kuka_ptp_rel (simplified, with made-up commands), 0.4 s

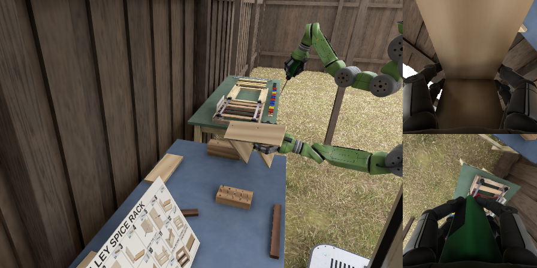R joints 25 12 65 57 116 155 57, 570 -417 435, 31 -12 -94, 80 56 20, 18, tips 19 -16 145, 18 18 145, -18 18 145, -18 -18 145. L joints -20 -29 30 76 44 39 -115, 560 142 260, 98 12 13, -1 79 -61, 93, tips 18 55 147, 18 -53 146, -18 -54 146, -18 55 146. Torso joints 840. Base. Camera 283 1239 790, 42 -80 -43, -88 -48 3

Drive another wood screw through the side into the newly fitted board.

R: PTP_REL {A1 -0.01, A2 0.05, A3 -0.06, A4 -0.01, A5 0.02, A6 -0.03, A7 0.03}
R: GRIP(2.9)
L: PTP_REL {A1 2.50, A2 7.94, A3 -4.13, A4 -6.15, A5 -16.66, A6 3.88, A7 -5.73}
L: GRIP(77.5)
